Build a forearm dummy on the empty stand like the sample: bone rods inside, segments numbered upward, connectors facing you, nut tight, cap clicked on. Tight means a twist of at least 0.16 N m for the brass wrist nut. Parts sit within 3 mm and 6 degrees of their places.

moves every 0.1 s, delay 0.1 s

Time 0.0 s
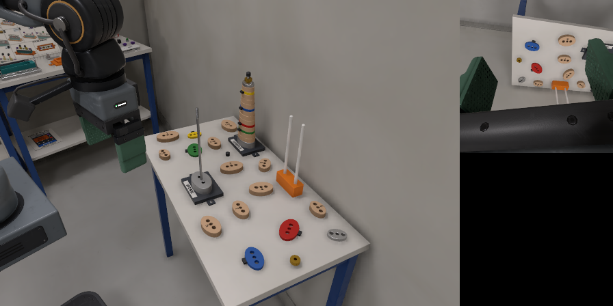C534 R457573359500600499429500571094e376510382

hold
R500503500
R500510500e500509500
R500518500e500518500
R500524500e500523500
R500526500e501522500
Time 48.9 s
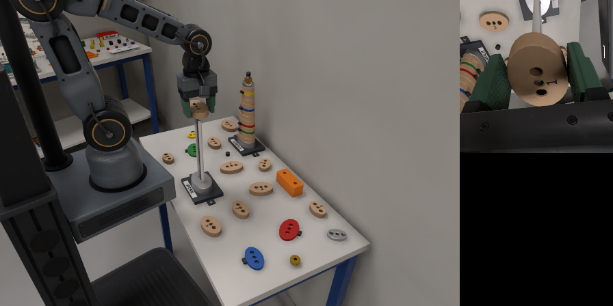C534 R480609463500600500410500456059e408526432

R501507499490500494500
R500507499486500493500
R500508499483500492500
R500509499482500492500
R500508499483500492500
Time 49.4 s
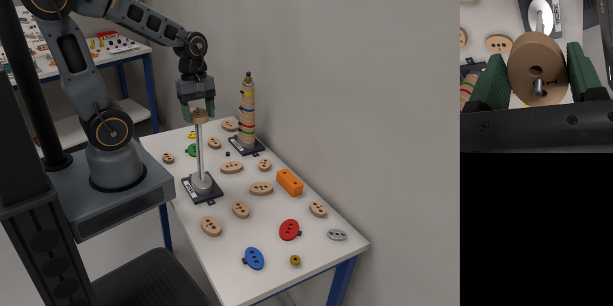C534 R480614463510597479410500457059e412526432

R500508499483500492500
R500507500482500492500
R500504500482500492500
R500501501482500491500
R500499501483500491500
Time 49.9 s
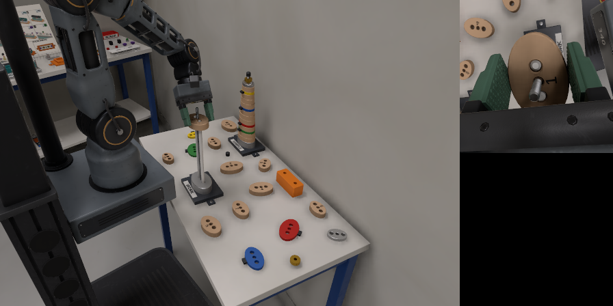C534 R480617463524583450410500457059e422525438

R500499501483500492500
R499499501483500492500
R499499501482500492500
R499501501482500492500
R500507501484501493500
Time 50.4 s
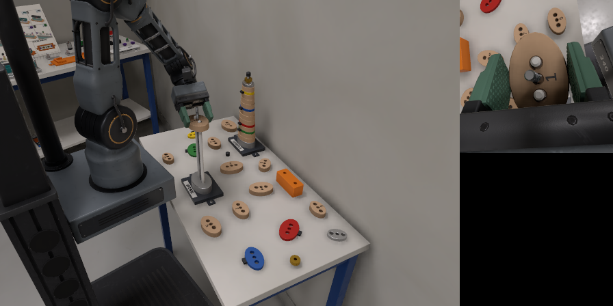C534 R480617463536558427410500456059e430526450

R500524501490500495500
R500541501495500498500
R500551501
R500553501500500500500
R500553500
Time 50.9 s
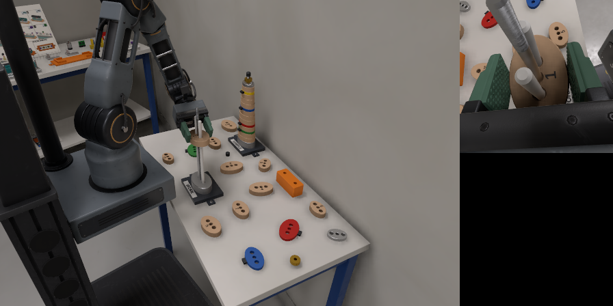C534 R480632463539542418410500457059e442534471

R500553500
R501550501
R500544501
R500536501
R500526501
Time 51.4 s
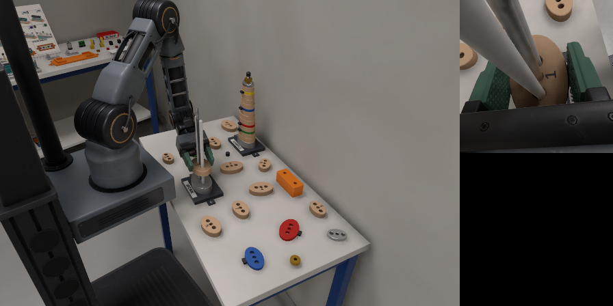C534 R480658463539542418410500456059e453553491

R500517501
R501512500
R501507500
hold
R500501501
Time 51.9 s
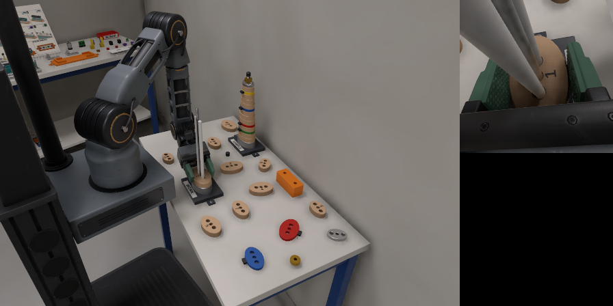C534 R480667463539543418410500457059e456561496

hold
R500500501500500500514
hold
hold
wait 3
R500500500
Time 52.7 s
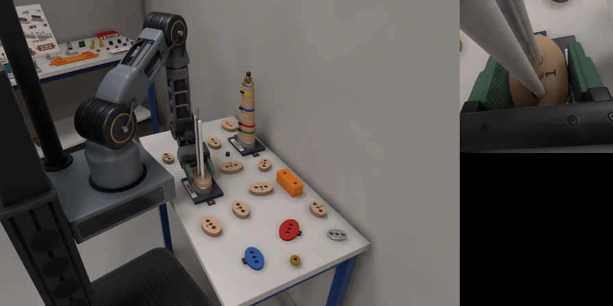C534 R480667464539543419410500456065e456561496

hold
R500499500501501500500
R497495505502504501500
R493491511503508501500
R491487517504512501500
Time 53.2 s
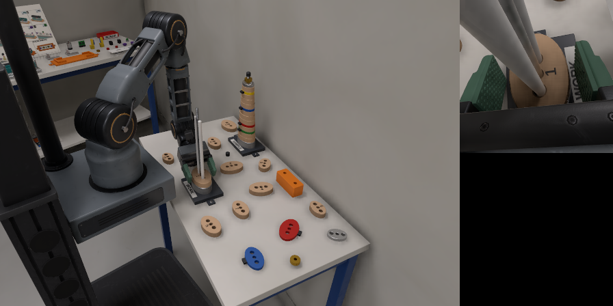C534 R479667464537544418409500459073e456560496

R489484520505516502500
R489484522506518502500
R490485523507518502500
R491485524507518501500
R492486524507518501500
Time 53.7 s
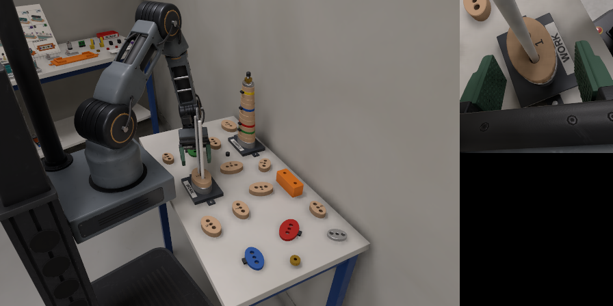C534 R474659475513553416401500485073e453553491

R493488525507519501500
R494490525507519500500
R495490525506518499500
R496491525506518499500
R498492525507518499500
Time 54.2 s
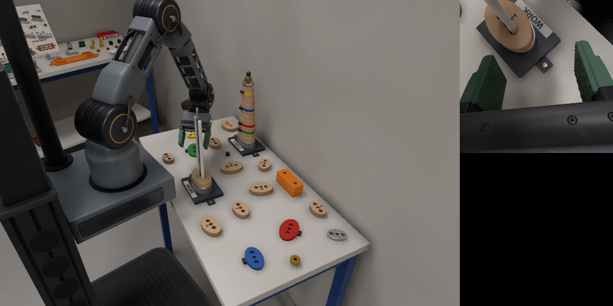C534 R470653488486563423402500518073e453549487

R499493526507518498500
R499494525506518497500
R499494525506518497500
R500494525506518497500
R501495525506518497500
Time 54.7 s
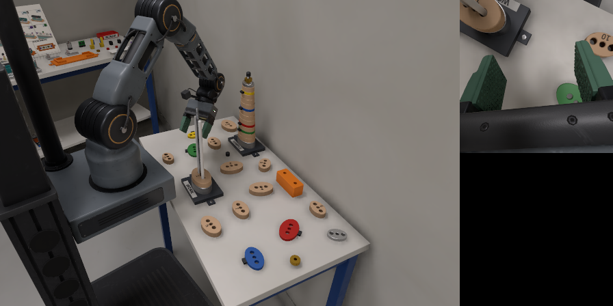C534 R470649501466572439413501549073e455549485

R501495525505518496500
R502495525505518496500
R502495526505519495500
R503496525505518495500
R504497526505518495500
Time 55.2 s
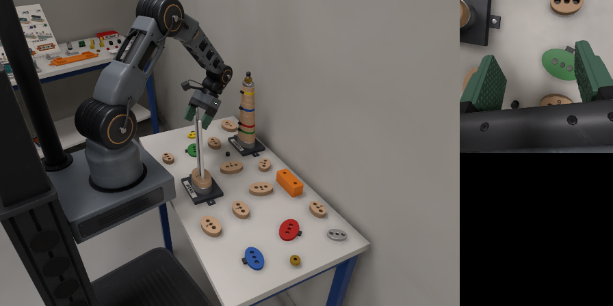C534 R470646515455580460433501575073e456548484

R505498525504518495500
R506499525503518494500
R506500524503518494500
R508501525503518494500
R509502524503518494500
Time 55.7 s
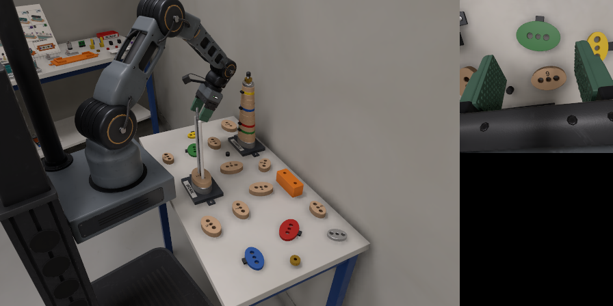C534 R473645528454587480461501592073e457549484

R510503523502518493500
R510505523501518493500
R511506523501518493500
R512507522501518493500
R512507521500518493500
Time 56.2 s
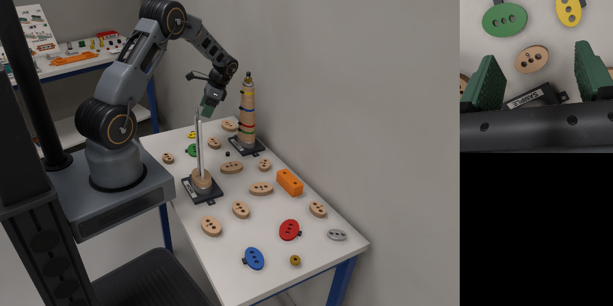C534 R478648541461592497493501600073e457551486

R512508521500518494500
R513509522500518494500
R514509521499518493500
R514510520498518493500
R513511520498518493500
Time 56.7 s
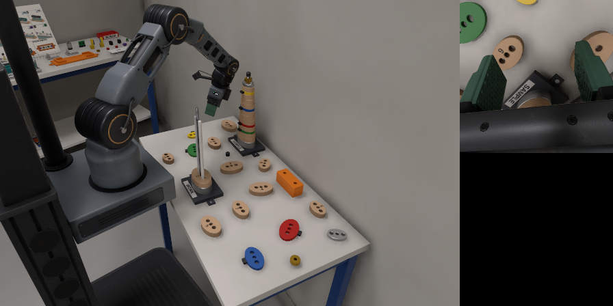C534 R485652552474596507526500597073e459556490

R514513520498518494500
R514513520497518494500
R514515519496518494500
R514516519496518494500
R514518519496518494500
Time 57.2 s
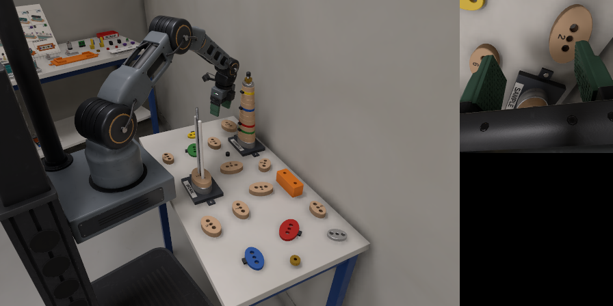C534 R492659562487599508556501583073e460565497

R513520517496517495500
R512522515496517495500
R510524512496516496500
R506520508496513497500
R503516503497509498500
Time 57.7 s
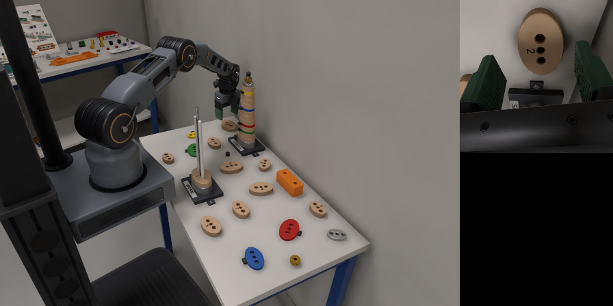C534 R499670571498600503579500561073e461581504

R501509501499505498500
hold
R500500500
hold
R500501500
